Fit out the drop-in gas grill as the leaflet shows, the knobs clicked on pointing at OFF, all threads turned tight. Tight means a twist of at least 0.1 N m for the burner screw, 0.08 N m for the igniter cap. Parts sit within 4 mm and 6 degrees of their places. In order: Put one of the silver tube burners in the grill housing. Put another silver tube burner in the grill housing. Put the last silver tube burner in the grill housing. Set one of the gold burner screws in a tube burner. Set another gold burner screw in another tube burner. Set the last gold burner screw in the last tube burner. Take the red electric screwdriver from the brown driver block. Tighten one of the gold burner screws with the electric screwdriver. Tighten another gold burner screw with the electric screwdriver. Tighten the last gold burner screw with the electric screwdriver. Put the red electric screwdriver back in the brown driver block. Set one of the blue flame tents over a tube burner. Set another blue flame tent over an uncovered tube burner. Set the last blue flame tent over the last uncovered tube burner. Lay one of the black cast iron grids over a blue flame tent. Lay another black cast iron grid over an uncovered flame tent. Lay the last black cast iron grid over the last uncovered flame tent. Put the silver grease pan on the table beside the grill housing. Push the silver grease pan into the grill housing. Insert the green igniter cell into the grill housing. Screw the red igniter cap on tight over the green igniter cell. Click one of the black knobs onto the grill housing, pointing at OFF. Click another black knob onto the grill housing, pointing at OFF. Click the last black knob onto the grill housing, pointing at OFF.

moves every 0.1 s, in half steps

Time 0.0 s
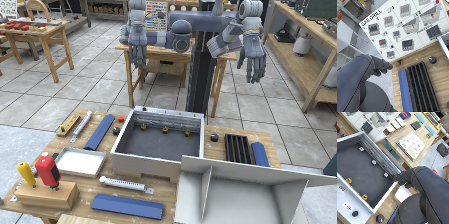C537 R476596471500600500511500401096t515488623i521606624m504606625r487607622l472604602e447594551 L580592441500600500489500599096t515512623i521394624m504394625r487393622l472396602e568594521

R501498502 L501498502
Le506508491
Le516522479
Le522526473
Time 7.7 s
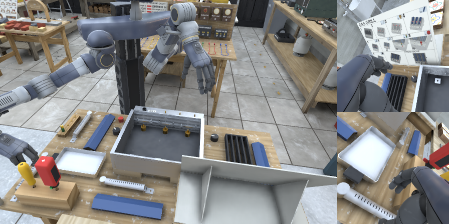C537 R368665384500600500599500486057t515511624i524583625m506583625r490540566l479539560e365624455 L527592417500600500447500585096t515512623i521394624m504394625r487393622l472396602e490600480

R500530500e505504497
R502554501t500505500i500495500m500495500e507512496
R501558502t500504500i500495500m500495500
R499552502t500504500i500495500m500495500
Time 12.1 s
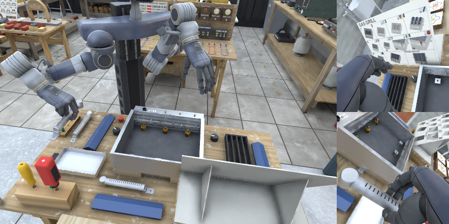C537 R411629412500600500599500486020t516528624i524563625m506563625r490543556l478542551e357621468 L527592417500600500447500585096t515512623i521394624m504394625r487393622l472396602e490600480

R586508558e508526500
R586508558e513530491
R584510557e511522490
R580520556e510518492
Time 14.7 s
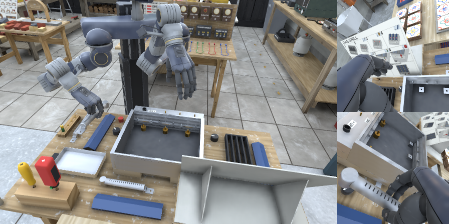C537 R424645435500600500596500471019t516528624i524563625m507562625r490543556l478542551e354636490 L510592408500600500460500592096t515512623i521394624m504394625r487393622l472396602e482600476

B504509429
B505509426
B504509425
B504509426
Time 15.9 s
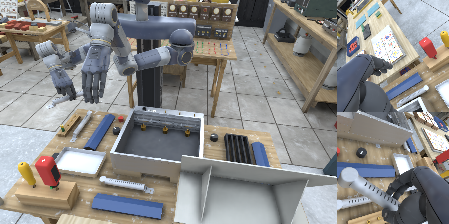C537 R385645467500600500567500425019t516528624i524563625m507562625r490543556l478542551e353636548 L444592400500600500514500599096t515512623i521394624m504394625r487393622l472396602e457600472

hold
R543496485500492500500 L533504525500504500500e490508514 B500500500
R585496469500486500500 L562510545500508500500e480512536
R603494463499484502500 L575512551500510500500e474498551
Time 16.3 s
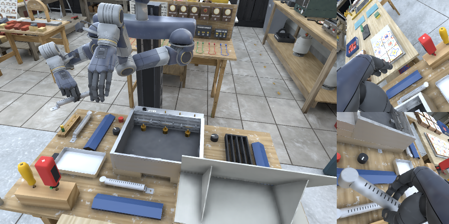C537 R394645464500600500570500429019t516528624i524563625m507562625r490543556l478542551e350634541 L450593404500600500517500599096t515512623i521394624m504394625r487393622l472396602e454602476

R601494463500482500500 L576514549500510500500e475482555
R599494462500482500500 L574512550500510500500e479468556
R599496462498484499500 L573514552501510498500e486470546
R599496462498484499500 L573514552501510498500e494484521
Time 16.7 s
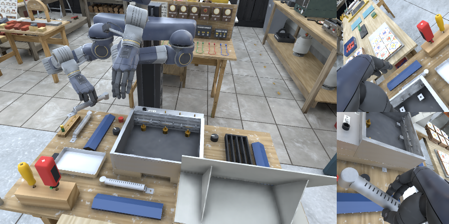C537 R416644455500600500579500439019t516528624i524563625m507562625r490543556l478542551e346629518 L466596415499600500525500597096t515512623i521394624m504394625r487393622l472396602e450597488

R599494462500484500500 L575512551501510498500e499494504
R599494462501484498500 L575512551501510498500
R599496462499484498500 L574514550501510498500
R599496462498484499500 L572512550500510500500e510498472
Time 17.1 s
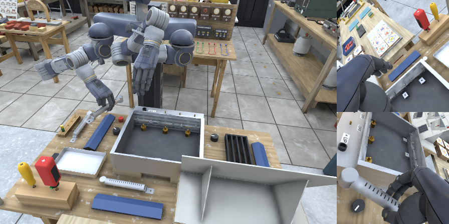C537 R438644446500600501586500450019t516528624i524563625m507562625r490543556l478542551e353623492 L482599426500600499532501595096t515512623i521394624m504394625r487393622l472396602e450596487

R592496464498484499500 L555508541502508501500e508492477
R557496480498490499500 L528504520
R518496494
hold
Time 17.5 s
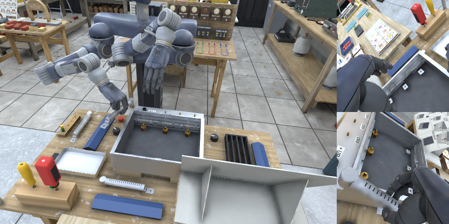C537 R451643441500600500590500456019t516528624i524563625m507562625r490543556l478542551e360620479 L490600431500600500535500594096t515512623i521394624m504394625r487393622l472396602e451595484

L499498504
hold
hold
R504500501 L506500502
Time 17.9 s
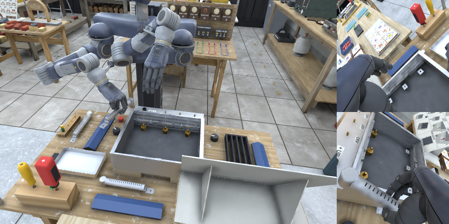C537 R450643441500600500590500456019t516528624i524563625m507562625r490543556l478542551e360620480 L489600431500600500535500594096t515512623i521394624m504394625r487393622l472396602e451595484

hold
L505498503
hold
hold
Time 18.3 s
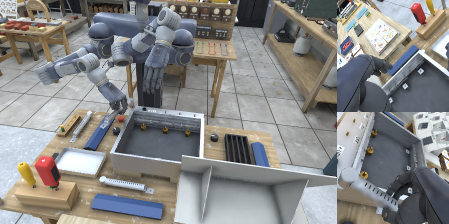C537 R450644441500600500590500456019t516528624i524563625m507562625r490543556l478542551e360621480 L490600431500600500535500594096t515512623i521394624m504394625r487393622l472396602e451595484

hold
L505500503498502499500
R508498500502498501500 L509502506
R543496485502492501500
R576496472500488500500e554480438
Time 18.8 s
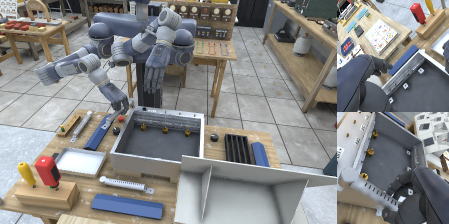C537 R454643440500600501591500459019t516528624i524563625m507562625r490543556l478542551e363620476 L490600432500600499536500593096t515512623i521394624m504394625r487393622l472396602e451595484

R559496480
R522496494498496499500
hold
L498498506
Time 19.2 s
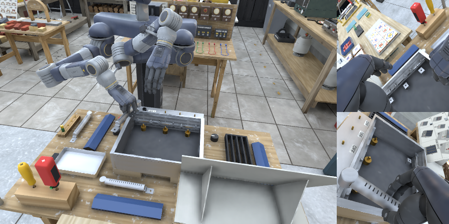C537 R462643437500600500593500463019t516528624i524563625m507562625r490543556l478542551e368618470 L491601432500600500536500593096t515512623i521394624m504394625r487393622l472396602e451595484

hold
hold
R502500501
R500500500499502502500
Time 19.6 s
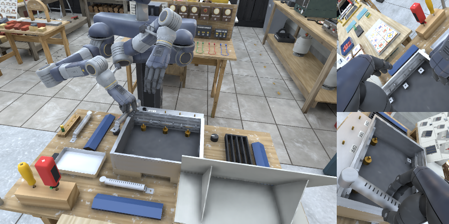C537 R461643437500600500593500463019t516528624i524563625m507562625r490543556l478542550e368618471 L491601432500600500536500593096t515512623i521394624m504394625r487393622l472396602e451595484

hold
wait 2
R501498502
hold
R499498504 L501498504
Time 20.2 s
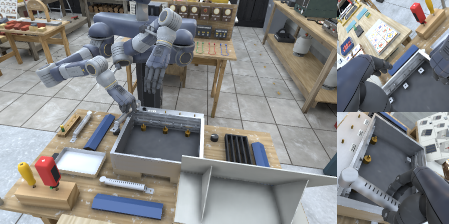C537 R461643437500600500592500462019t516528624i524563625m507562625r490543556l478542550e368618471 L491601432500600500536500593096t515512623i521394624m504394625r487393622l472396602e451595484

hold
R501498502
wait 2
L502500501
L502496499
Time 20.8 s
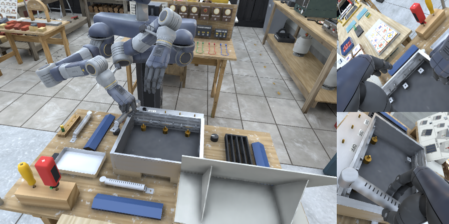C537 R461643437500600500592500462019t516528624i524563625m507562625r490543556l478542551e368618471 L490601432500600500536500593096t515512623i521394624m504394625r487393622l472396602e451595484

L506492493496498501500
L510486486491494504500e507504483
L512480478486492505500e509512473
L513474473482492504500e513514468
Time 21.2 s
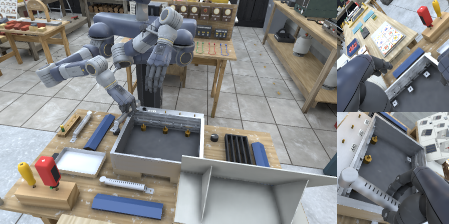C537 R461643437500600500592500462019t516528624i524563625m507562625r490543556l478542550e368618471 L492598428498600493533507594096t515512623i521394624m504394625r487393622l472396602e452595481

L516468469481490503500e516516463
L519462468478490505500e522516456
L522456464474490505500e525518453
L522452462472490505500e533524445
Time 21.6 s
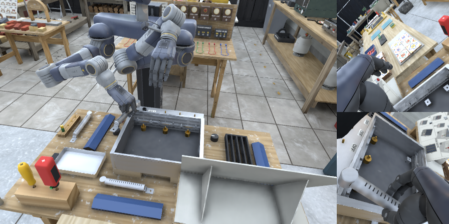C537 R461643437500600500592500462019t516528624i524563625m507562625r490543556l478542551e368618471 L495589420497597476525524594096t515512623i521394624m504394625r487393622l472396602e457599472

L524448463472490505500e538524442
L524446463470492504500e543524441
L522444464468494502500e553530440
L519446466469496500500e561530440
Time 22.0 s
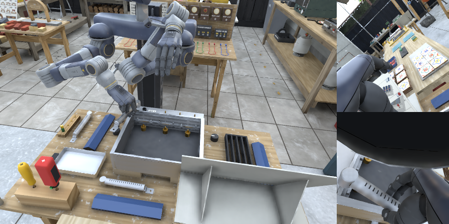C537 R461643437500600500592500462019t516528624i524563625m507562625r490543556l478542550e368618471 L500577410497589455518545587096t515512623i521394624m504394625r487393622l472396602e467604458

L516448469471498501500e567534441
L511456474473502499500e574534445
L507464475478506496500e582532449
L502472476482508497500e593534452
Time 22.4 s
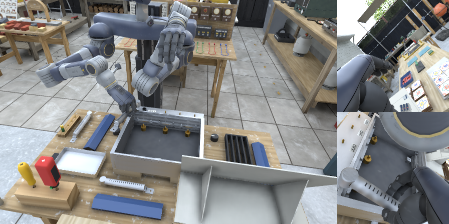C537 R461643437500600500592500462019t516528624i524563625m507562625r490543556l478542551e368618471 L502567403498579439520560577096t515512623i521394624m504394625r487393622l472396602e483611446

L497484481486512496500e598536460
L489494487490516497500e595534469
L478498496494520498500e593526477
L469502506499522498500e591516483
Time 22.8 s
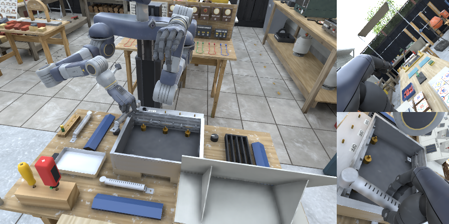C537 R461643437500600500592500462019t516528624i524563625m507562625r490543556l478542551e368618471 L500565399494574433529565570096t515512623i521394624m504394625r487393622l472396602e505617439

L467508514503524497500e596510488
L474516520505522495500e599504495
L493522519508516492500e607498501
L514524510507506489500e617494510
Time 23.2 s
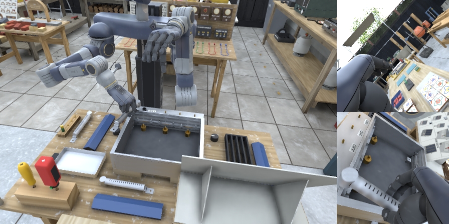C537 R461643437500600500592500462019t516528624i524563625m507562625r490543556l478542551e368618471 L494568402488577437542561567096t515512623i521394624m504394625r487393622l472396602e527617437

L532526502507498487500e617492519
L541534501509494488500e612488530
L545540502513492489500e608492537
L547548502515492490500e600490545
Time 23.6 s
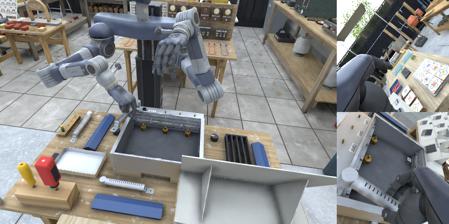C537 R461643437500600500592500462019t516528624i524563625m507562625r490543556l478542550e368618471 L502575402497582443546552572096t515512623i521394624m504394625r487393622l472396602e552614444

L549554503519490492500e592492551
L550558507522490495500e586488558
L553560512523488498500e579486562
L554560514525486500500e567486561
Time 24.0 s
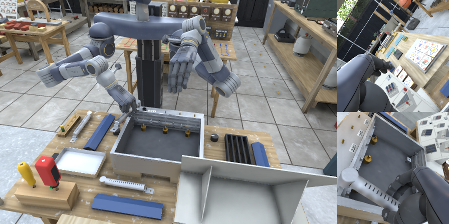C537 R461643437500600500592500462019t516528624i524563625m507562625r490543556l478542550e368618471 L515590403506591458541536584096t515512623i521394624m504394625r487393622l472396602e572612456

L552560516526486503500e558488561
L549558517526486505500e552490561
L548554521524486504500e544490559
L545550524522486504500e539490558
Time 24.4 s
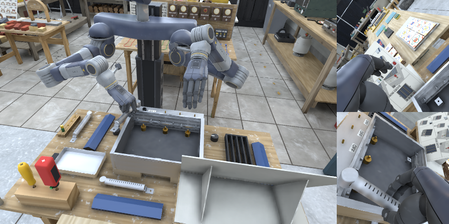C537 R461643437500600500592500462019t516528624i524563625m507562625r490543556l478542550e368618471 L525602407507597475532521592096t515512623i521394624m504394625r487393622l472396602e584610470

L539544525519486505500e533490554
L535540526519486507500e527494548
L529534524517488507500e522494543
L523528521515490506500e517496536
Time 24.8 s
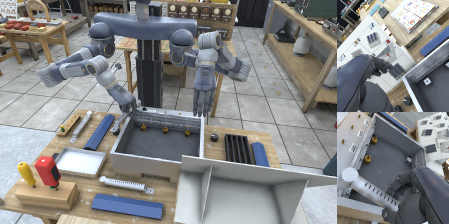C537 R461643437500600500592500462019t516528624i524563625m507562625r490543556l478542550e368618471 L534613413504600492520507598096t515512623i521394624m504394625r487393622l472396602e590608482

L520522518511492505500e511496528
L517516515509492504500e508494523
L509510513e506496516
L504506507502498501500e502500507
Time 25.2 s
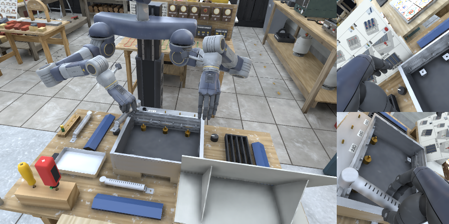C537 R461643437500600500592500462019t516528624i524563625m507562625r490543556l478542550e368618471 L538617416500600499515501599096t515512623i521394624m504394625r487393622l472396602e592607487

hold
hold
hold
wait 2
L497498503
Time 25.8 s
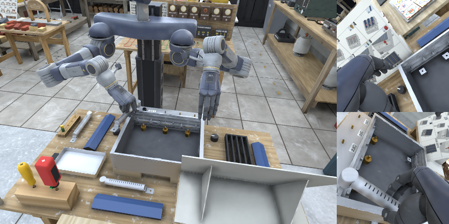C537 R461643437500600500592500462019t516528624i524563625m507562625r490543556l478542551e368618471 L538618417500600500514500599096t515512623i521394624m504394625r487393622l472396602e592607488

L495498505
hold
hold
hold
R513474497500498500500
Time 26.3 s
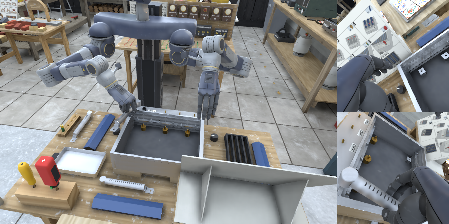C537 R461643437500600500592500462019t516528624i524563625m507562625r490543556l478542551e368618471 L538618417500600500514500599096t515512623i521394624m504394625r487393622l472396602e592607488

R530454489500494500500
R555476479500490500500 L499498502
R574508472500486500500e564492455
R582522470500486500500e571498457
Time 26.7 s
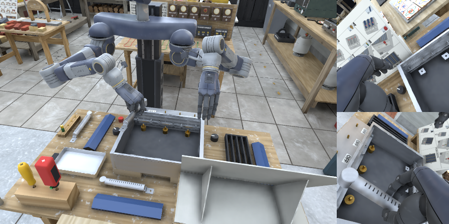C537 R472639432499600500595501469019t516528624i524563625m507562625r490543556l478542550e378614462 L538618417500600500514500599096t515512623i521394624m504394625r487393622l472396602e592607487

R581524468499486498500e572504463
R580526470499484498500e575508468
R578526471499486498500t500517495m499492497e580508471
R574534472500486500500e576510479
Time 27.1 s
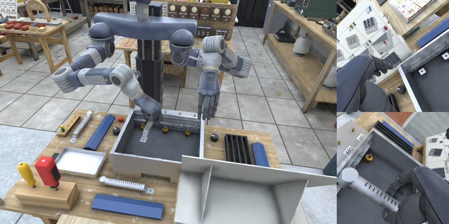C537 R491645425500600501598500480019t516528624i524563625m506562625r490543556l478542550e395615455 L538618417500600500514500599096t515512623i521394624m504394625r487393622l472396602e592607487

R564546476498486499500e568518487
R541560486e540524496
R518564494
R502540499
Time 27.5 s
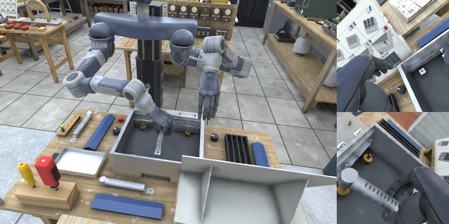C537 R501658421500600500599501486019t516528624i524563625m506563625r490543556l478542550e405619453 L538618417500600500514500599096t515512623i521394624m504394625r487393622l472396602e592607487

hold
hold
hold
hold
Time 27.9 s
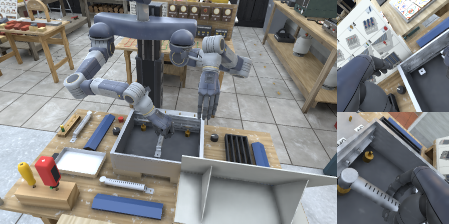C537 R501659421500600500599500486019t516528624i524563625m506563625r490543556l478542550e405621454 L538618417500600500514500599096t515512623i521394624m504394625r487393622l472396602e592607487

hold
hold
R495498503
hold
hold
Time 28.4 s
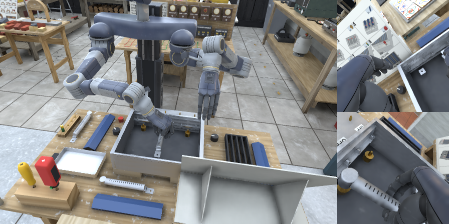C537 R501660421500600500599500486019t516528624i524563625m506563625r490543556l478542550e405621454 L538618417500600500514500599096t515512623i521394624m504394625r487393622l472396602e592607487

hold
R500504500502498499500
R501510498503498497500
hold
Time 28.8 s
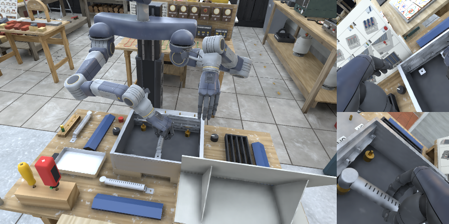C537 R501661420501600501599499487019t516528624i524563625m506563625r490543556l478542550e405622454 L538618417500600500514500599096t515512623i521394624m504394625r487393622l472396602e592607487

R498502501
R498508501
R499518502
R499522502
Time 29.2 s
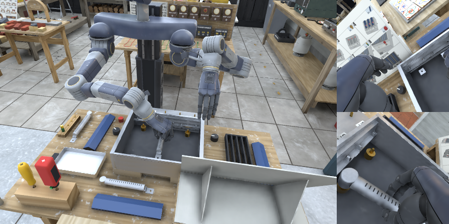C537 R501664420501600501599499487019t516528624i524563625m506563625r490543556l478542550e405623454 L538618417500600500514500599096t515512623i521394624m504394625r487393622l472396602e592607487

R499520504
R497510503
hold
R498498501
hold
Rt501513497i499493499m500494498
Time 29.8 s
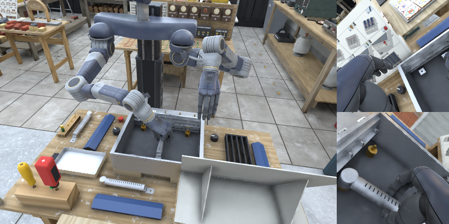C537 R501667420501600501599499486019t516528624i524563625m506563625r490543556l478542550e405625455 L538618417500600500514500599096t515512623i521394624m504394625r487393622l472396602e592607487

Rt500504499i499498499m500498499
Rt500499500i500501500m500501500
Rt500498500i500502500m500502500
Rt500497500i500503500m500503500
Rt500496500i500504500m500504500
Rt500495500i500507500m500507500r500498504l500498504
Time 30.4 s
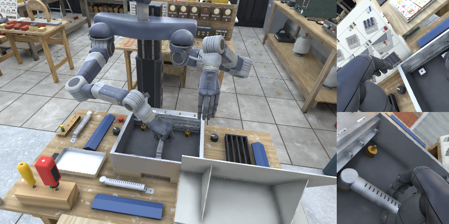C537 R501666420501600501599499486027t515524624i524566625m506566625r490543556l478542550e405625455 L538618417500600500514500599096t515512623i521394624m504394625r487393622l472396602e592607487

Rt500497500l500499503
Rr500498507l501498506
Rr500500504l501499503
Rr500500502l500500502
